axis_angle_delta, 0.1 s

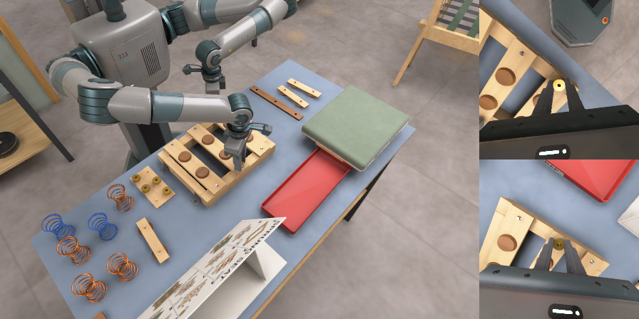R 667 -2 936, 0 0 -100, 41 -91 0, 27. L 423 108 935, 0 0 -100, -75 66 0, 27. Base. Camera 1087 -395 1771, -42 39 -82, 70 71 -2

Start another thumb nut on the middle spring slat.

right position: 0.0 0.0 -0.1; rotation: 0.00 0.00 -1.00 39.0; gripper: 1.4
left position: 0.0 0.0 -0.1; rotation: 0.00 0.00 -1.00 39.0; gripper: 1.4
base: 0.0 0.0 0.0
